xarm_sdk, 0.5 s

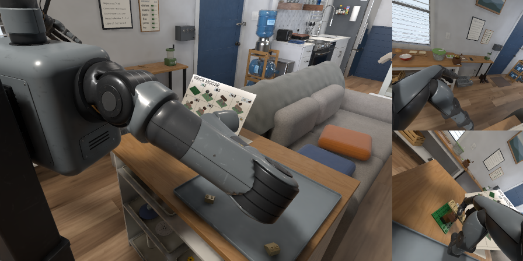R 458 -238 115, 24 -2 -97, 54 83 12, 27, tips 18 16 108, 27 76 109, 6 44 75, -13 40 67. L 439 348 468, 66 -33 -67, -41 -91 5, 96, tips 17 13 122, 29 -106 123, 6 -107 125, -18 -107 121. Base. Camera -263 -501 617, 81 34 -48, 41 -91 4
right.set_servo_cartesian([458.2, -238.2, 114.7, 173.0, 12.0, 145.7])
right.set_gripper_position(242)
right.move_thumb(17.6, 16.0, 107.9)
right.move_index(26.6, 75.7, 108.6)
right.move_middle(5.6, 43.9, 74.9)
right.move_ring(-13.1, 40.4, 66.8)
left.set_servo_cartesian([439.3, 348.4, 468.0, 176.0, -47.9, -21.4])
left.set_gripper_position(850)
left.move_thumb(16.8, 12.6, 122.0)
left.move_index(29.1, -106.0, 123.5)
left.move_middle(5.6, -106.9, 124.6)
left.move_ring(-18.0, -107.0, 121.0)
base.move(0.0, 0.0, 0.0)

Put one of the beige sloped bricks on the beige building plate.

right.set_servo_cartesian([351.4, -304.1, 67.6, 176.1, 16.5, 168.7])
right.move_thumb(17.5, 16.0, 107.9)
right.move_index(26.3, 75.7, 108.6)
right.move_middle(5.6, 44.0, 74.9)
right.move_ring(-13.3, 40.4, 66.9)
left.set_servo_cartesian([439.8, 349.3, 467.5, 176.0, -47.8, -21.3])
